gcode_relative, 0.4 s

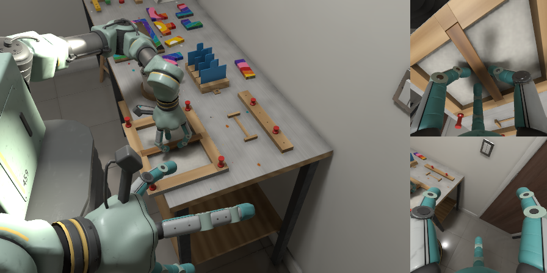R 405 -254 395, 79 39 -48, 36 -92 -16, 142, tips 0 -82 147, 71 41 147, -71 41 147. L 392 223 35, -1 0 -100, -25 97 0, 36, tips 0 29 147, 19 -14 145, -21 -14 145. Base. Camera 377 -488 790, 11 69 -72, 99 -16 1

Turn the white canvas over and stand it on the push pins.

T2 G91 G1 X-0.7 Y0.0 Z35.2 A0.0 B0.0 C0.0 S45.6
T2 M100 (index) 3.6 0.0 0.7
T2 M100 (middle) -2.9 -0.4 0.7
